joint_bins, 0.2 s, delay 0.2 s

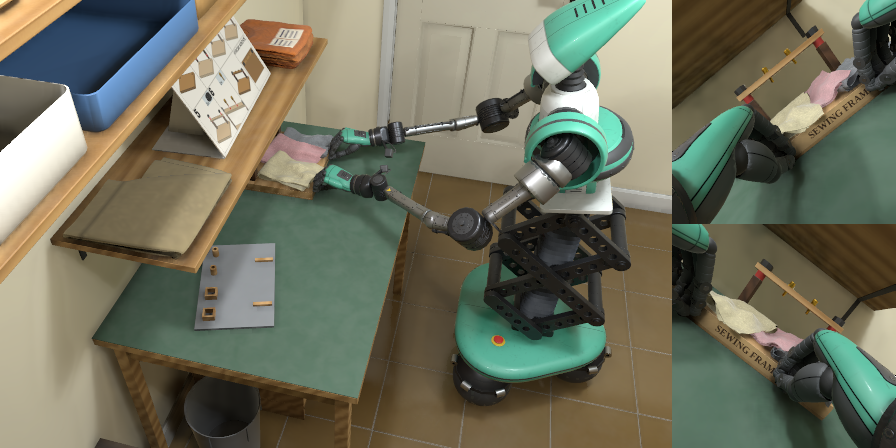R joints 44 16 -40 70 -15 -18 49, 725 -62 20, 62 18 -76, 73 20 65, 0, tips 16 48 123, 21 54 126, 5 40 120, -12 45 121, -28 49 110. L joints 52 27 -58 74 -26 -25 79, 721 97 22, 64 -13 -76, -74 17 -65, 0, tips 15 -41 124, 21 -51 125, 4 -45 123, -12 -46 119, -28 -53 109. Torso joints 196. Base. Camera 284 1598 1286, 19 -71 -67, -97 -25 0

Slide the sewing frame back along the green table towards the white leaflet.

138 122 127 110 130 135 127 0 128 128 128 128 128 128 128 128 128 128 128 128 128 128 128 134 119 130 110 126 136 128 0 128 128 128 128 128 128 128 128 128 128 128 128 128 128 128 128 128 128 128
